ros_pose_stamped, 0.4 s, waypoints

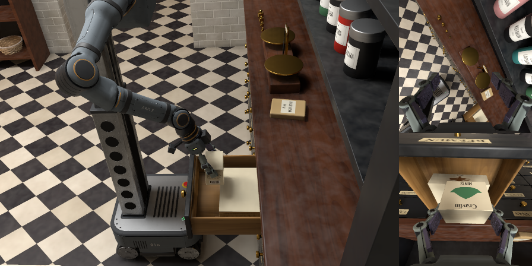R 343 -411 940, 46 0 -89, 0 100 0, 87. L 427 345 1407, 44 16 -88, 82 -46 33, 106. Camera 410 -1361 1899, -8 75 -65, 100 5 -7
right_pose: {position: {x: 0.3431, y: -0.4106, z: 0.9398}, orientation: {x: 0.001, y: 0.972, z: 0.001, w: 0.234}}
right_gripper: {position: 0.0868}
left_pose: {position: {x: 0.4266, y: 0.3446, z: 1.4075}, orientation: {x: 0.821, y: 0.517, z: 0.236, w: 0.051}}
left_gripper: {position: 0.1060}

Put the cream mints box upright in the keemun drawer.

right_pose: {position: {x: 0.3180, y: -0.4331, z: 0.8702}, orientation: {x: 0.000, y: 0.973, z: -0.001, w: 0.232}}
right_gripper: {position: 0.0770}
left_pose: {position: {x: 0.4254, y: 0.3443, z: 1.4079}, orientation: {x: 0.821, y: 0.516, z: 0.237, w: 0.051}}
